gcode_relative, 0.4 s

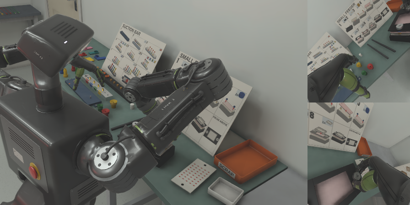R 395 -85 908, 1 -1 -100, 65 -76 2, 27, tips 15 26 125, 24 67 126, 6 68 125, -10 41 65, -21 39 59. L 384 332 961, 1 0 -100, -91 42 0, 96, tips 15 12 123, 21 -106 124, 4 -106 125, -13 -107 122, -28 -104 102. Base. Camera -315 -624 1563, 66 56 -50, 67 -74 5

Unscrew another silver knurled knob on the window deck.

T1 G91 G1 X-1.3 Y-0.1 Z-1.9 A-1.3 B-0.9 C0.7 S4.5
T1 M100 (thumb) 4.5 30.6 -16.6
T1 M100 (index) -2.5 -14.4 -7.2
T1 M100 (middle) -0.8 -12.8 -7.9
T1 M100 (ring) 0.0 0.0 -1.5
T1 M100 (little) 0.3 -0.2 -2.6
T2 G91 G1 X-0.8 Y0.3 Z0.2
